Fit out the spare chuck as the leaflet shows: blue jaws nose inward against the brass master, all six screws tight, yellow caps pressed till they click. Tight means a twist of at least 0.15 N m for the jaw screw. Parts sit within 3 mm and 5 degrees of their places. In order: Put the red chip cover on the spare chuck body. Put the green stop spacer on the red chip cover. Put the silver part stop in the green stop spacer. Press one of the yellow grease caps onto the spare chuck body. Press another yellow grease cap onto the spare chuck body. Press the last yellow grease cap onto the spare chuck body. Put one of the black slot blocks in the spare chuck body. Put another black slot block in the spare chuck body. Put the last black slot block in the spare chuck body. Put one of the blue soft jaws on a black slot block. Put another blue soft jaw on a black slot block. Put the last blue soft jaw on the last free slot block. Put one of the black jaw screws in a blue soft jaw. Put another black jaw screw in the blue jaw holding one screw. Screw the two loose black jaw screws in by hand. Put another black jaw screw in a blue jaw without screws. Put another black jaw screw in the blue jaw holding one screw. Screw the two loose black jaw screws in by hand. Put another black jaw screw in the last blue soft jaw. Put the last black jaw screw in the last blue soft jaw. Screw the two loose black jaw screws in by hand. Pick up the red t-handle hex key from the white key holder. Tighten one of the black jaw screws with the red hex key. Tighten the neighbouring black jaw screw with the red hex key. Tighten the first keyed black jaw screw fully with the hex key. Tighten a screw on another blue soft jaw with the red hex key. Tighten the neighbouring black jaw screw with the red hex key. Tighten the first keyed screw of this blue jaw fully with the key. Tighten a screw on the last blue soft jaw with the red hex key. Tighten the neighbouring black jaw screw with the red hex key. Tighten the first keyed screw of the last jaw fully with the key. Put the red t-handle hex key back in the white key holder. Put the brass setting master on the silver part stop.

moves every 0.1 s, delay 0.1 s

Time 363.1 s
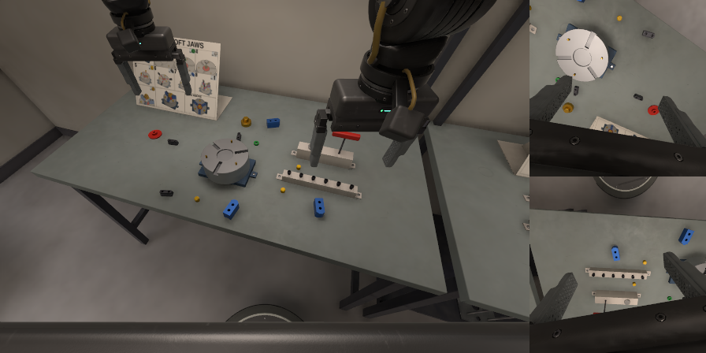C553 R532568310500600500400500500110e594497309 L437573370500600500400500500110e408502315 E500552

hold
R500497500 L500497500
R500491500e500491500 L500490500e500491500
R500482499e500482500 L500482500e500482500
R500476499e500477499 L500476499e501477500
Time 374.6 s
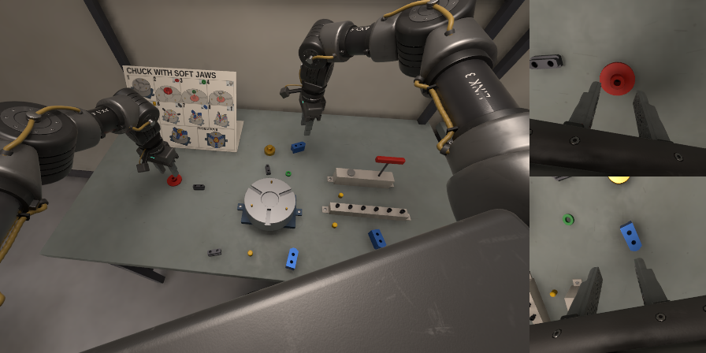C556 R533637397500600499490501600042e566542352 L411661365500600500404500529042e407563309 E483556

R499500500 L500500500
L500501500500502500500
L501505500500508500500
L501509500501514500500e503510501
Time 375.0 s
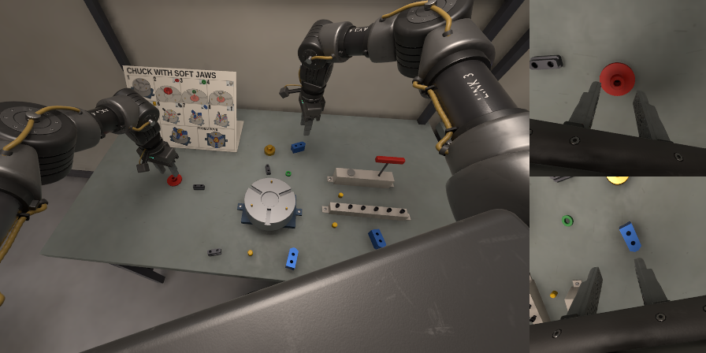C556 R533638397500600500490500600042e567542352 L411661365500600500405500531042e407563309 E483556

L500515501501518500500e506516499
L499520501500519501500e513519499
L501520500500513501500e513518500
L501514501501505500460
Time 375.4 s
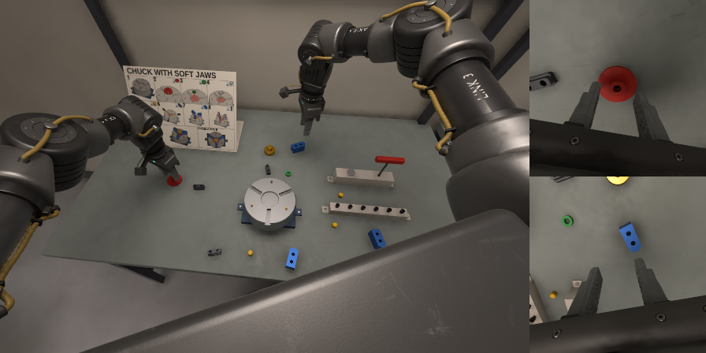C556 R533637397500600500490500600042e567542352 L412668365500600500416500554042e412570309 E483556

L501507500500501500460
L500503500500500500460
L500500500500500500472
hold
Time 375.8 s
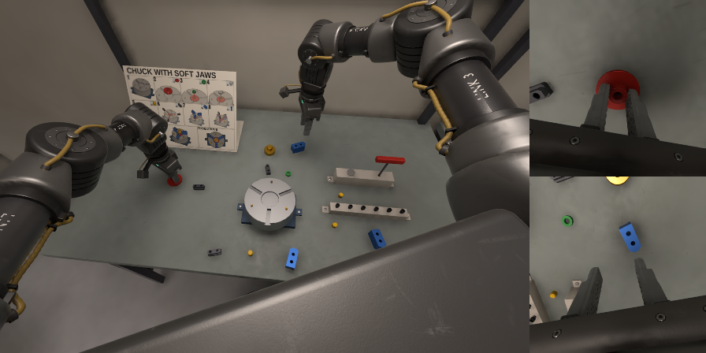C556 R533637397500600500490500600042e567542352 L412671366500600500417500555021e413573309 E483556

hold
L501499500
L507490498
L516479495500501500500
L531474490
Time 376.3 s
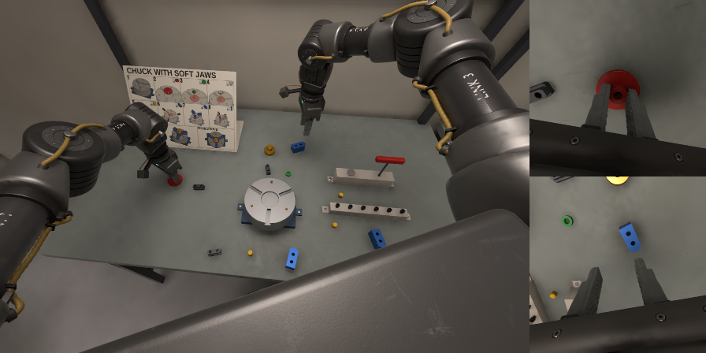C556 R533638397500600500490500600042e567542351 L414668365500600501417499555021e410568309 E483556

L546474485500502500500
L553475484500502500500
L554477484499502500500e511483505
L555480483499502499500e516484506
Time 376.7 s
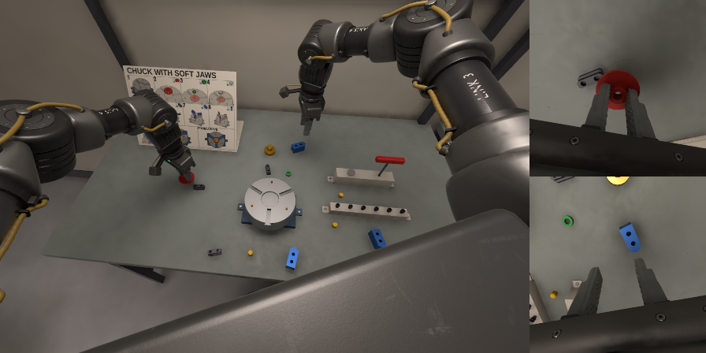C556 R533637397500600500490500600042e567543352 L433658359499600501418499558021e409559310 E483556

L556480483499503499500
L555482482
L555483481500502500500
L556485480500503500500
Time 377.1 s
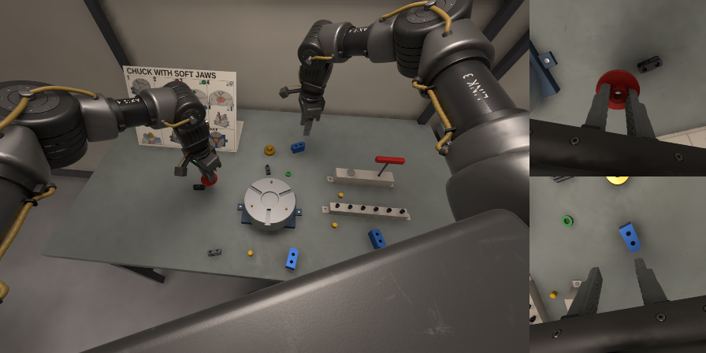C556 R533638397500600500490500600042e567543352 L456650352500600500420500560021e418555313 E483556

L556487480
L556490479500502500500e539492504
L555493478500502500500e542488502
L555496477500503500500e544493500
